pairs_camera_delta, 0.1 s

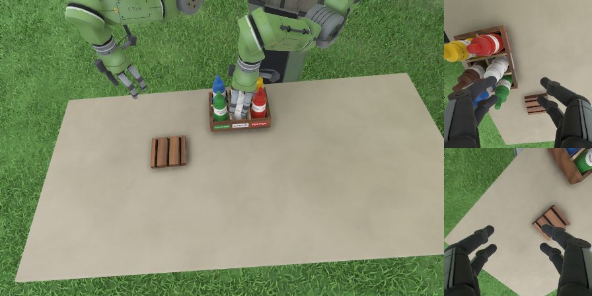R -306 -206 810, 7 46 89, 78 53 -33, 79, tips 19 -47 146, 18 47 147, -18 47 146, -18 -47 146. L 56 -151 781, -9 44 89, -15 88 -45, 73, tips 19 45 147, 18 -44 147, -18 -44 147, -18 44 147. Base. Camera 1595, -5 -47 -88

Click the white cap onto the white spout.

R: position x=+0 y=+0 z=+0 grip=+1 thumb thumb_x=+0 thumb_y=+0 thumb_z=+0 index index_x=+0 index_y=+0 index_z=+0 middle middle_x=+0 middle_y=+0 middle_z=+0 ring ring_x=+0 ring_y=+0 ring_z=+0 | L: position x=+9 y=+32 z=-11 rotation rx=-0.1 ry=+5.8 rz=+7.7 grip=+7 thumb thumb_x=+0 thumb_y=+3 thumb_z=-1 index index_x=+0 index_y=-4 index_z=-1 middle middle_x=+0 middle_y=-4 middle_z=-1 ring ring_x=+0 ring_y=+4 ring_z=-1 | base forward=+0 left=+0 turn_left=+0.0
